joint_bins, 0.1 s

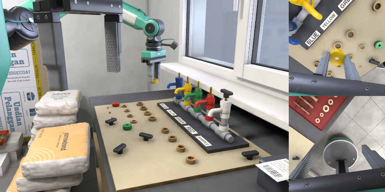R joints 107 23 -89 95 -73 96 -107, 557 -38 344, 0 0 -100, 0 -100 0, 110. L joints 22 114 -44 107 106 -66 -15, 369 643 178, -1 0 -100, -26 -97 0, 32. Torso joints 635. Base. Camera 760 -305 403, -40 87 -28, 91 41 -2

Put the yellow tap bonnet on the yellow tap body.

128 128 128 128 128 128 128 255 117 116 152 111 123 113 161 0 128 128 128 128
